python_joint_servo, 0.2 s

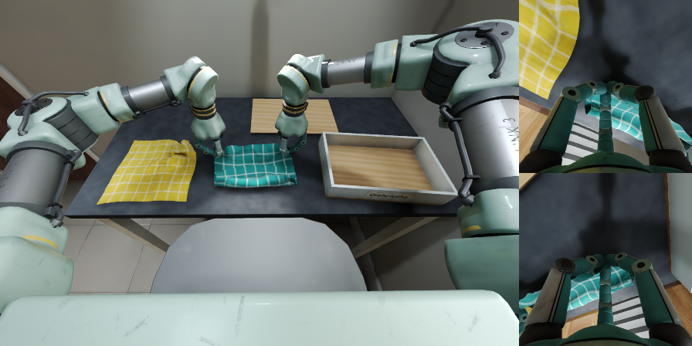R joints 103 20 -115 89 -101 86 10, 525 -101 821, -3 -3 -100, -87 -49 5, 3, tips 0 -10 144, 7 4 144, -8 4 144. L joints 84 30 -84 94 -134 117 2, 515 145 820, -4 3 -100, 92 -39 -5, 0, tips 0 9 144, 5 -2 144, -7 -4 144. Torso joints 256. Base. Camera 100 0 1281, 58 -1 -81, -1 -100 0
right.servo_j([1.800, 0.355, -2.013, 1.561, -1.760, 1.499, 0.168])
right.gripper.move(0.003)
right.move_thumb(0.000, -0.010, 0.144)
right.move_index(0.007, 0.004, 0.144)
right.move_middle(-0.008, 0.004, 0.144)
left.servo_j([1.463, 0.524, -1.473, 1.648, -2.335, 2.047, 0.027])
left.gripper.move(0.000)
left.move_thumb(0.000, 0.009, 0.144)
left.move_index(0.005, -0.002, 0.144)
left.move_middle(-0.007, -0.004, 0.144)
torso.move(0.256)
base.move(0.000, 0.000, 0.000)

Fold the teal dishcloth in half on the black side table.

right.servo_j([1.780, 0.352, -2.018, 1.549, -1.769, 1.484, 0.169])
right.gripper.move(0.000)
right.move_thumb(0.000, -0.003, 0.140)
right.move_index(-0.004, -0.002, 0.137)
right.move_middle(0.003, -0.001, 0.137)
left.servo_j([1.439, 0.518, -1.477, 1.629, -2.346, 2.025, 0.024])
left.move_thumb(0.000, 0.000, 0.139)
left.move_index(-0.006, 0.003, 0.136)
left.move_middle(0.004, 0.003, 0.137)
